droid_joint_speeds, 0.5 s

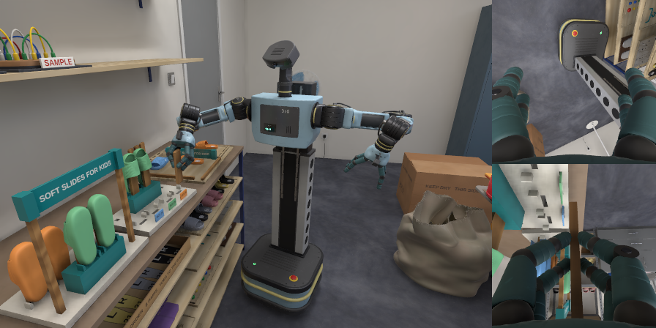R joints 66 50 -52 107 -121 81 123, 590 -204 187, 59 14 -79, -23 97 0, 3, tips 19 -9 130, 19 10 131, -19 10 131, -19 -9 131. L joints 102 118 -93 123 -68 105 -78, 243 414 137, -13 -37 -92, 6 -93 36, 112, tips 19 66 131, 19 -66 131, -19 -66 131, -19 66 131. Torso joints 655. Base. Camera 1350 528 594, -81 -46 -37, -49 87 -2

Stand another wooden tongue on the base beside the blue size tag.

[0.18, -0.60, -0.12, -1.18, -0.15, -0.36, -0.45, 1.00, 0.000, 0.000, 0.000, 0.000, 0.000, 0.000, 0.000, 0.000, 0.000, 0.000, 0.000, 0.000, 0.00, 0.00, 0.00, 0.00, 0.00, 0.00, 0.00, 0.00, 0.000, 0.000, 0.000, 0.000, 0.000, 0.000, 0.000, 0.000, 0.000, 0.000, 0.000, 0.000, 0.000, 0.000, 0.000, 0.000]
